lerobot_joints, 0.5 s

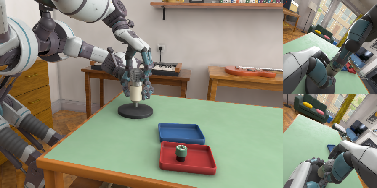R joints -10 131 61 128 79 -89 107, 650 -202 154, -1 -1 -100, 83 -55 0, 54, tips 22 21 153, 30 95 154, 6 96 155. L joints 105 30 -79 129 15 -62 139, 648 -202 79, 15 -89 -43, -99 -17 0, 39, tips 22 -27 153, 31 -86 154, 6 -87 154. Torso joints 267. Camera 780 -1011 323, -13 95 -29, 99 15 3
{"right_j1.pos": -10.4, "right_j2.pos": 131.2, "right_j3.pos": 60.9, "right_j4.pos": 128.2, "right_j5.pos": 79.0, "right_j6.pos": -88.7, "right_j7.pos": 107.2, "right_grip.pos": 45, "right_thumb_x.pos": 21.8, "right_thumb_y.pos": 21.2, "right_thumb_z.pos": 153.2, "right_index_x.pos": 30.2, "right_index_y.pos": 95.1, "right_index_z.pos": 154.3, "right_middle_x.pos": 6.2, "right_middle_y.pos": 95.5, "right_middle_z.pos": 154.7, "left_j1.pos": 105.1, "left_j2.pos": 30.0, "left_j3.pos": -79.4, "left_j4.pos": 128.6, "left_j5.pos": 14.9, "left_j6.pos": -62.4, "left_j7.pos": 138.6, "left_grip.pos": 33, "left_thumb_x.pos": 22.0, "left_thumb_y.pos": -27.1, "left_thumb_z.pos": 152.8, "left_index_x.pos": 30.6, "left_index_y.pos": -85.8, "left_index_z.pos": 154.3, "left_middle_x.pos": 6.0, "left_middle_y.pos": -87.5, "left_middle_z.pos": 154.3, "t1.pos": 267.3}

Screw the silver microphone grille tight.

{"right_j1.pos": -12.0, "right_j2.pos": 116.2, "right_j3.pos": 62.4, "right_j4.pos": 127.9, "right_j5.pos": 83.7, "right_j6.pos": -60.1, "right_j7.pos": 46.8, "right_grip.pos": 45, "right_thumb_x.pos": 21.9, "right_thumb_y.pos": 21.1, "right_thumb_z.pos": 153.2, "right_index_x.pos": 30.2, "right_index_y.pos": 95.7, "right_index_z.pos": 154.9, "right_middle_x.pos": 6.1, "right_middle_y.pos": 95.4, "right_middle_z.pos": 154.7, "left_j1.pos": 104.7, "left_j2.pos": 30.0, "left_j3.pos": -79.7, "left_j4.pos": 128.3, "left_j5.pos": 14.5, "left_j6.pos": -62.3, "left_j7.pos": 138.6, "left_grip.pos": 20, "left_thumb_x.pos": 19.4, "left_thumb_y.pos": -64.0, "left_thumb_z.pos": 140.9, "left_index_x.pos": 29.5, "left_index_y.pos": -62.5, "left_index_z.pos": 147.2, "left_middle_x.pos": 6.5, "left_middle_y.pos": -74.1, "left_middle_z.pos": 150.3, "t1.pos": 267.4}
